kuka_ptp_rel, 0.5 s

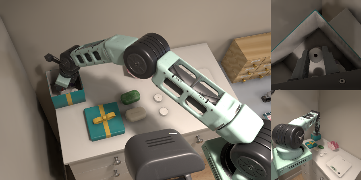R joints -33 75 11 57 -1 28 151, 774 360 44, 17 34 -93, 89 -45 0, 27. Torso joints 919. Camera 99 298 1016, 50 -21 -84, -28 -96 7

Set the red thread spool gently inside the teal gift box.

GRIP(43.7)
